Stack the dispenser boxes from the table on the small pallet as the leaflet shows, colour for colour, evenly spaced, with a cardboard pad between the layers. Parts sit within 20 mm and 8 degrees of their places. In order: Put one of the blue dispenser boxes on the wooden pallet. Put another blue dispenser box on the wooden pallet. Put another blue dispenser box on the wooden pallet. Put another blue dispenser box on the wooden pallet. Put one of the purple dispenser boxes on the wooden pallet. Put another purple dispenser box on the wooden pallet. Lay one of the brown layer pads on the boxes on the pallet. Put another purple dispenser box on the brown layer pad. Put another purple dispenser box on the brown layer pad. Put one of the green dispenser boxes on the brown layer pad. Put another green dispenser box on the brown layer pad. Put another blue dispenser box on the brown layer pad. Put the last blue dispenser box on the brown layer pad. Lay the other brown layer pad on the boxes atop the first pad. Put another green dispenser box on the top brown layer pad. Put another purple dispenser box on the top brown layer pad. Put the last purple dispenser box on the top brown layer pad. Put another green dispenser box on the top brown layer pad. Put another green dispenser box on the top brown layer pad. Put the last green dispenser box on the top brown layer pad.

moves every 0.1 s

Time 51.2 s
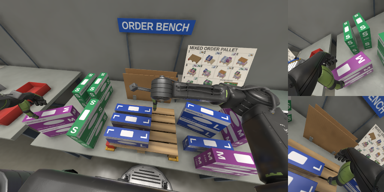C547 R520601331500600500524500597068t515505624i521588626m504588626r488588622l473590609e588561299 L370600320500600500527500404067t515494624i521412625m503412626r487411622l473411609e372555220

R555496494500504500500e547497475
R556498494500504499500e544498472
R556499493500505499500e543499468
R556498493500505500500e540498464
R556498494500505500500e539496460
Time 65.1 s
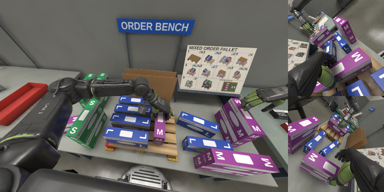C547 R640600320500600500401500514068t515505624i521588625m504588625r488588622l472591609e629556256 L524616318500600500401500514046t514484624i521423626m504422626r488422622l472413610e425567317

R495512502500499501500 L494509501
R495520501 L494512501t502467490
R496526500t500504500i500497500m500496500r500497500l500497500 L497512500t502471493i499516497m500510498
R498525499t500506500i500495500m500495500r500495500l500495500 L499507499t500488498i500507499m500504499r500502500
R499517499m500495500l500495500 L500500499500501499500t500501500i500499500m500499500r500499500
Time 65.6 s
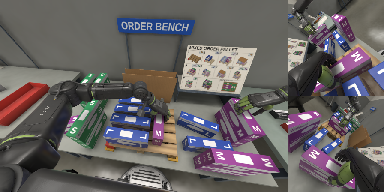C547 R639611321499600500401499513063t515508624i521586625m504586625r488586622l473587609e628561258 L523622319500600500401500514047t514484624i521423625m504422626r488422622l472413610e424570316

R499508499t500505500i500495500m500495500r500495500l500495500 L500499499t500502500i500497500m500497500r500497500l500497499
R498502499t500504500i500495500m500495500r500495500l500494500 L500499499500500500500t500503500i500495500m500495500r500494500l500495498
R498499499500500499500t500504500i500495500m500495500r500495500l500494500 L499499499t500505500i500494500m500494500l500495498
Rt500499500i500495500m500495500r500495500l500495500 Lt500503500i500497500m500498500r500498500l500498499
Rt500499500i500495500m500495500r500495500l500494500 Lt500501500l499500500
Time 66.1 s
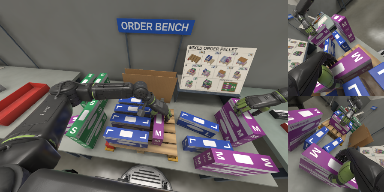C547 R639614321500600500401500513051t515513624i521579626m504579625r488579622l473579609e628562258 L523622319500600500401500515058t514490624i521416626m504416626r488416622l473411609e424570316

Rt500504500i500498500m500499500r500495500l500497500 Li500501500
Rt501519498i500493499m500498500r500497500 L499492499t501500500l499501500
Rt502533494i500488498m500495499r500497499 L498482499t501504500i500497500m500496500r500496500l500499499
R499492499t503536491i499484497m500492498r500495499l500498500 L491473501500497500500t501506500i500495500m500494500r500494500l500496499
R498485499t503536490i499481496m500489497l500497500 L480469502500493500500t500505500
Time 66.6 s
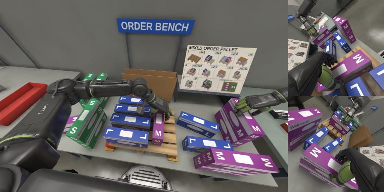C547 R639614321500600500401500513047t515515624i521577626m504578625r488577622l472576609e628562258 L523617319500600500401500514061t515491624i521416626m504415626r488415622l473415610e422567316

R489478499i499480495 L467471504500488500500
R478476498t500535490i500479495m501489497l500497500 L456478505500485500500
R464479497e507493483 L450484506500483500500e455486478
R453484497e507493482 L449488506500482500500
R446489496500500501500 L450491507500482500500
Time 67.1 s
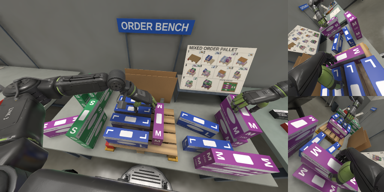C547 R625604321501600500401501513046t517516625i521577625m504577625r487576622l472574609e631558250 L500605323501600500401501485068t515495624i521412626m504411626r488411622l473410609e400559306

R444492496t499535490i500480496l501497500 L450494507499482500500
R444494497 L450495507499482501500
R443495497501500501500 L450495506500482501500
R443496496 L450496506500482500500
R442497496t498535490r501495499 L450496507500482500500
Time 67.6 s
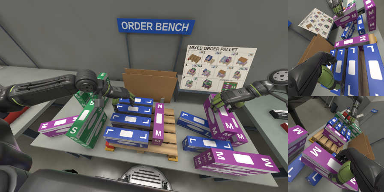C547 R596602319500600500401500513046t517516625i521577625m504577625r487576622l473574609e633559246 L473602327501600500412501453068t515495624i521412626m504411626r488411622l473410609e381557286

R442497497e497499511 L450496507500482501500
R443498497 L450496507500482501500
R444499497 L450496507500482500500
R443502496 L450496507500481500500
R444505496 L450495507500481501500
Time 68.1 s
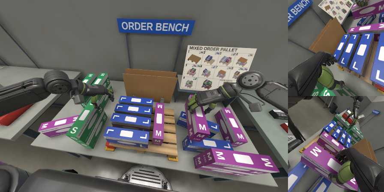C547 R566603317500600500401500513046t517516625i521577625m504577625r488576622l473574609e630560255 L447601331501600500433501426068t515495624i521412626m504411626r488411622l473410609e371554264

R446510496t497535490 L451495507500482501500
R453516497e488507524 L451496506500482500500
R461522497501500501500e488510520 L451496506500482500500
R475523497e491510513 L451495507500482501500
R488520497e495508506 L451495507500482501500
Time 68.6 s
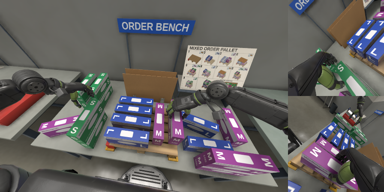C547 R544611316500600500401500513046t516515625i521577625m504577625r488576622l472574609e624565266 L423599335501600500458500409068t515495624i521412626m504411626r488411622l473410609e369552249

R498511499 L451495506500482501500
L452495506500482501500e498501487
L453495506500482501500
L454495507500483500500
L463497505500486500500
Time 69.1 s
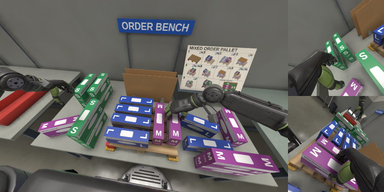C547 R542616315499600500401499513046t516515625i521577625m504577625r488576622l472574609e624566267 L394597339501600500494500400068t515495624i521412626m504411626r488411622l473410609e368551243

L474497503500490501500
L487497501501495501500
hold
hold
L501499498
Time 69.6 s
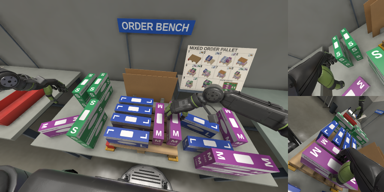C547 R542616315499600500401499513046t516515625i521577625m504577625r488576622l472574609e624566267 L386596341500600500503500400068t515495624i521412626m504411626r488411622l473410609e368551242

hold
Rt497536489m500490498l502497500
hold
R502499499 L503498499
R503499499l501498500
hold
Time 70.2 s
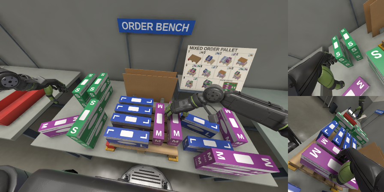C547 R543616316499600500401499513046t514515625i521576625m504577625r488576622l473575609e624566266 L387596341500600500503500400068t515495624i521412626m504411626r488411622l473410609e368551242

hold
hold
R498501498
R496505498
R495509498500499500500
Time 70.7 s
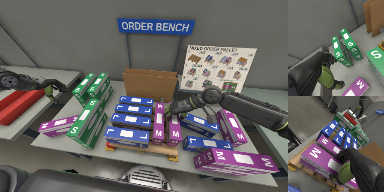C547 R542618315499600500401499513046t514515624i521576625m504577625r488577622l473575609e624567267 L387596341500600500503500400068t515495624i521412626m504411626r488411622l473410609e368551242

R496510499t500536489i499482496r500495499l500498500
R498509499500499500500
R500508498t500528493i500486497m501493498r500496499l500499500
R501506498t500510499i500495500m500498500r500499500
R503500499t500499500i501501500m500501500r500501500l501501500
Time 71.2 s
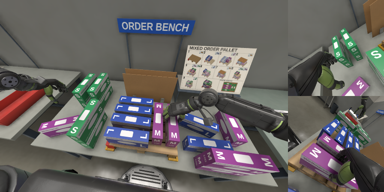C547 R540622315499600500401499512047t514514624i521576625m504577625r487577622l472576609e623569268 L387596341500600500503500400068t515495624i521412626m504411626r488411622l473410609e368551242

Rt500497500i500503500m500503500r500503500l501503500
Rt500496500i500505500m500505500r500505500l500505500
Rt500496500i500505500m500506500r500506500l500505500
Rt500499500i500504500m500505500r500503500l500505500
Rt501501500m500504500
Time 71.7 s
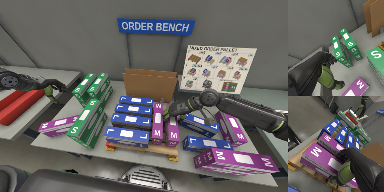C547 R541622315499600500401499512058t514510624i521583626m504583625r487583622l473582609e623569267 L387596341500600500503500400068t515495624i521412626m504411626r488411622l473410609e368551242

Rt501502500i500499500r500499500l500502500
R501494499i500498500m501502500
R501485499t500501500
R500472501500501500500t500512500i500489500m500489500r500488500l500489500
R499458502500502500500i500500499m500488500
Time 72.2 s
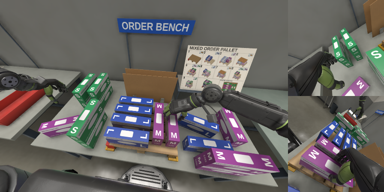C547 R541614316499600500401499513047t515516625i521577626m504579626r487577622l473578610e623567268 L387596341500600500503500400068t515495624i521412626m504411626r488411622l473410609e368551242

R498450507500504500500t500511500i500503500m500488500r500493499l500490500e498480508
R495449514500507500500t500503499i500496499m500500499r500496499l500497500e496476512
R493453522500511501500t501511497i500486499m500499499
R490460528500514500500t500501500i500490500m500497500r500498500
R489469533500517500500t500507499i500499500m500496500 L501498499
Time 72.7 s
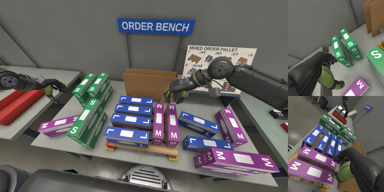C547 R537590327500600500405500531028t516527623i521570625m504572625r487570621l473572609e620556275 L387596341500600500503500400068t515495624i521412626m504411626r488411622l473410609e368551242

R488479535500518500500t501517496i500496499m500492499
R488486535501519500500t500502500i500497500m500499500
R488492535501519500500t501510497i500490498m500497499
R488496535501518500500t499487503i500502501m500502501e480490519
R488498535501518500500i500503501
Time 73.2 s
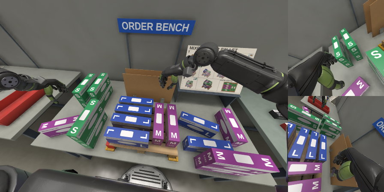C547 R531585344500600499419500559015t516536622i521564624m504568624r487570621l473572609e610550286 L387597341500600500503500400068t515495624i521412626m504411626r488411622l473410609e369551242

R488498535501519500500t499488503
R488500535501519500500
R488499535501518500500
R488499535501518500500
R489499535501518499500
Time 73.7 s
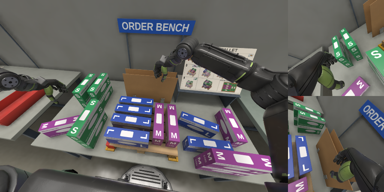C547 R523585366499600499447500585030t515525625i521569625m504569625r487570621l473572609e596547295 L387597340500600500503500400068t515495624i521412626m504411626r488411622l473410609e369551242

R489500534501519499500e467491515
R488499535501519500500
R488499535501518500500
R489500534501518500500
R489499534501518499500
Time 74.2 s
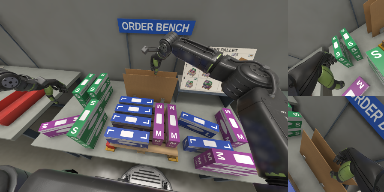C547 R516585385499600499478501598030t515525625i521569625m504569625r487570621l473572609e575544303 L387597340500600500503500400068t515495624i521412626m504411626r488411622l473410609e369551241

R491499529501515499500
R493499520501511500500
R497499512501507500500
hold
hold
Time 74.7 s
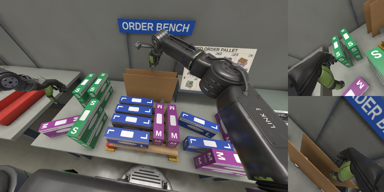C547 R513585393500600499493501600030t515525625i521569625m504569625r487570621l473572609e558544305 L387597340500600500503500400068t515495624i521412626m504411626r488411622l473410609e369551241

hold
hold
B499504495
B495514482
B490527464
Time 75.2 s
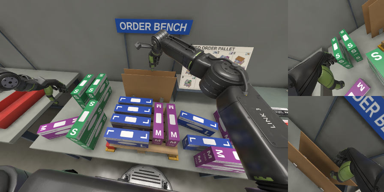C547 R513585393499600500493500600030t515525625i521569625m504569625r487570621l473572609e557544306 L387596340500600500503500400068t515495624i521412626m504411626r488411622l473410609e368551239

B486537451
B485541445
B486539449
B489530460
B494517478
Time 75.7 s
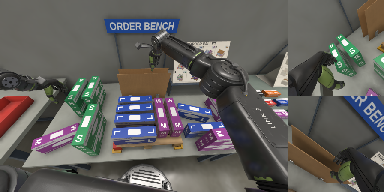C547 R514585394500600500492500600030t515525625i521569625m504569625r487570621l473572609e561544307 L388598341501600500503500400068t515495624i521412626m504411626r488411622l473410609e372551241

hold
hold
hold
hold
hold
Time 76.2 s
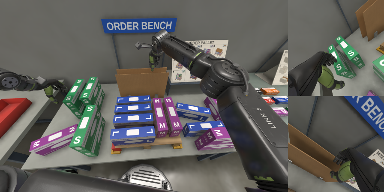C547 R513585393500600500492500600030t515525625i521569625m504569625r487570621l473572609e558544305 L387597340500600500503500400068t515495624i521412626m504411626r488411622l473410609e368551241

hold
hold
hold
hold
R501500498
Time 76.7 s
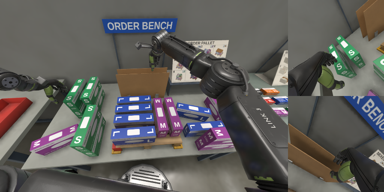C547 R513585393500600500493500600030t515525625i521569625m504569625r487570621l473572609e558544305 L387597340500600500503500400068t515495624i521412626m504411626r488411622l473410609e369551241

R498507498
R497515498
R498525498
R500530498
R501526498
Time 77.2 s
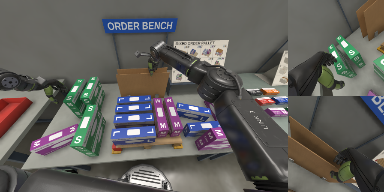C547 R512597393500600500493500600030t515525625i521569625m504569625r487570621l473572609e559550306 L387597340500600500503500400068t515495624i521412626m504411626r488411622l473410609e369551241

R501517498
R501507498
R501501499
hold
Rt500506500i500495500m500495500r500496500l500495500
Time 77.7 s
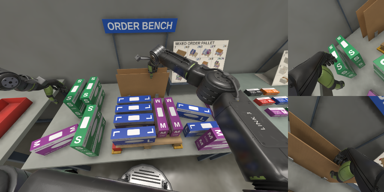C547 R512600393500600500493500600030t515525625i521569625m504569625r487570621l473572609e559552306 L387597340500600500503500400068t515495624i521412626m504411626r488411622l473410609e369551241

hold
Rt500506500i500495500m500495500r500495500
Rt500505500i500494500m500495500r500495500l500495500
Rt500505500i500495500m500495500l500495500
Rt500505500i500494500m500495500r500495500l500495500
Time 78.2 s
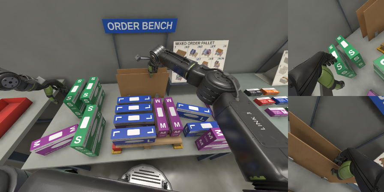C547 R512600393500600500493500600012t515534625i521560626m504561625r487563621l473564609e559552306 L387597340500600500503500400068t515495624i521412626m504411626r488411622l473410609e369551241

Rt500505500i500494500m500495500r500495500l500494500
Rt500505500i500494500m500495500r500495500l500494500
Rt500505500i500494500m500495500r500495500l500494500
Rt500505500i500494500m500495500r500495500l500494500
Rt500502499i500498499m500499499r500492500l500493500
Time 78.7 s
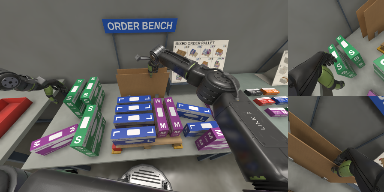C547 R512600393500600500493500600001t515538625i521554626m504554626r487556622l472556610e559552306 L387597340500600500503500400068t515495624i521412626m504411626r488411622l473410609e369551241

R501499498t501508497i499496498m500499499r500493500
Rt501514494i499494497m500498498
Rt502518493i499493497m500497499r501497499
Rr501496498l501499499
R501498499i500493497l501498499 L500499499
R501492499r501497498 L497500499500497500500
R501485498 L494501500500493500500
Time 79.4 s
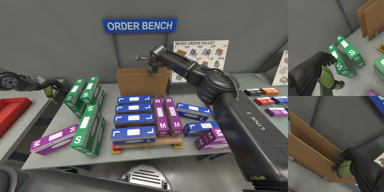C547 R512599393500600499492500600000t515539624i521552625m504553625r487552622l472551609e559552306 L387597340500600500504500400068t515495624i521412626m504411626r488411622l473410609e369551241

R501474498 L488502501500488500500
R501466498501501500500r500498499 L484504503500485500500
R501463496502501501500e500478499 L482507504500483501500
R501464493503501501500e507480498 L482513503500483501500
R503470488506501501500e519485498 L484524502500484500500
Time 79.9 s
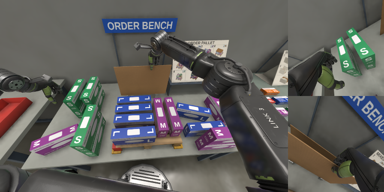C547 R512583392500600502493498600000t516540624i522553625m504553625r487552622l472551609e561543305 L378601342500600500531500405068t515495624i521412626m504411626r488411622l473410609e369551243

R502478482510500501500 L487535502500486500500
R503484476513500501500t501515494i498490496m500497498 L492544501500491501500
R502483471515500501500 L495544500501495501500
R502484468517500501500 L498536499
R501485466518500502500 L500525499
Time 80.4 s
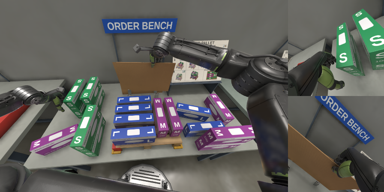C547 R513574382499597524494476597000t516540624i520554625m504553624r487551621l473550609e581538301 L373621343500600500545500411068t515495624i521412626m504411626r488411622l473410609e369552248

R502487466518500502500 L501512499500500500500
R502489468518500501500e521499491
R502492469518500501500e516501493
R502493469518500501500e513505495
R502495470518500501500e509508497
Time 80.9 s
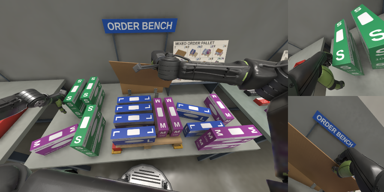C547 R514568365496581558495442581000t516540624i520554626m504553624r487551621l473550609e592539296 L373626344500600500545500411068t515495624i521412626m504411626r488411622l473410609e369552250

R502496472519500501500e508509498
R502498473519500501500t500514495m500498499
R502499474519500501500
R502502475518501501500
R502503476518501501500
